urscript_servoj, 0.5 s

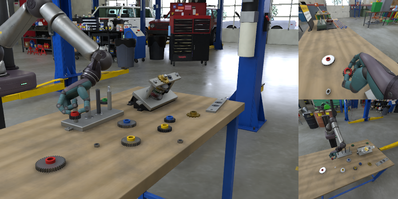R joints -16 56 -8 69 137 -74 -7, 659 -59 952, 45 -38 -81, -64 -77 0, 11, tips 19 27 107, 18 64 108, 6 44 65, -10 41 58, -22 41 53. Torso joints 700. Base. Camera 1371 -670 1256, -54 80 -27, 83 56 0
servoj([-0.2770, 0.9821, -0.1431, 1.1979, 2.3882, -1.2961, -0.1309])
rq_move(225)
set_thumb([0.019, 0.027, 0.107])
set_index([0.018, 0.064, 0.108])
set_middle([0.006, 0.044, 0.065])
set_ring([-0.010, 0.041, 0.058])
set_little([-0.022, 0.041, 0.053])
set_torso([0.700])
set_base([0.000, 0.000, 0.0000])

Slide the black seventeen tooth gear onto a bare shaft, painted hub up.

servoj([-0.4400, 0.7097, -0.0923, 1.4486, 2.3020, -1.2778, -0.1674])
rq_move(255)
set_thumb([0.019, 0.046, 0.098])
set_index([0.022, 0.046, 0.098])
set_middle([0.006, 0.044, 0.063])
set_ring([-0.010, 0.042, 0.056])
set_little([-0.021, 0.041, 0.052])
set_base([0.000, 0.000, -0.0002])
